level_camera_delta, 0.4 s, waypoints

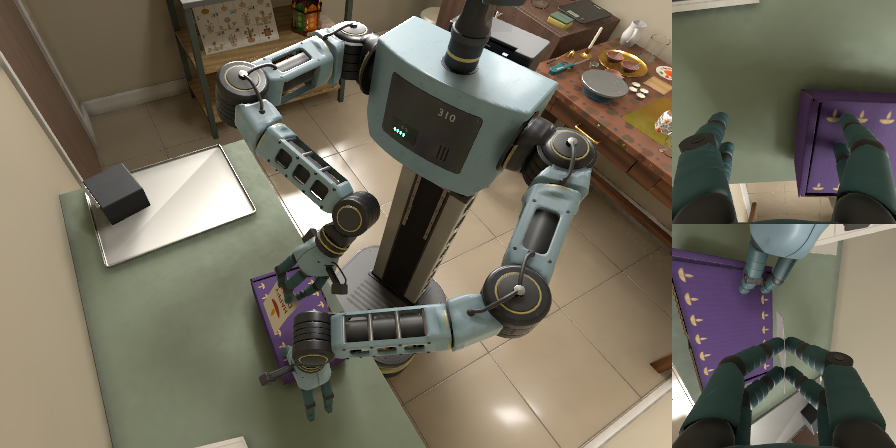R -42 726 367, -52 82 -25, -74 -57 -35, 0, tips 18 -7 131, 19 8 131, -19 7 131, -19 -7 131. L -1 839 229, -4 100 0, -42 -1 91, 112, tips 18 66 131, 19 -66 131, -19 -66 132, -19 66 131. Base. Camera 1723, 5 81 59, 100 -7 0

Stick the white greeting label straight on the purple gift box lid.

R503525504501505501500t500502499i500498499m500497499r500503499 L500502500499500499500t500499500i500500500m500499500r500497501 B500500500
